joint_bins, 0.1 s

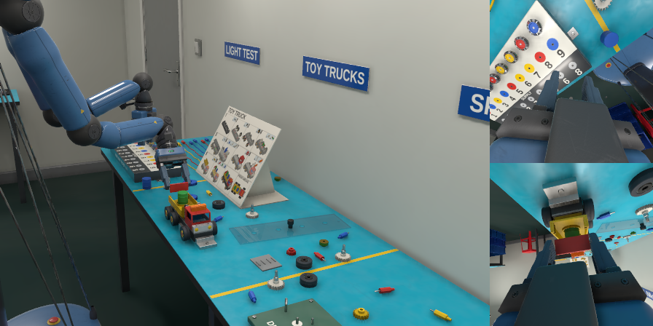R joints -29 20 68 -40 -109 -67, 493 -147 103, -1 -71 -71, 100 -1 0, 59. L joints 0 10 103 0 -113 -52, 487 216 156, -1 0 -100, -79 -62 0, 41. Torso joints 736. Base. Camera 24 -1604 668, 42 85 -31, 90 -44 1

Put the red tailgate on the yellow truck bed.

128 129 124 129 131 130 134 128 128 128 128 128 128 111 128 128 128 128
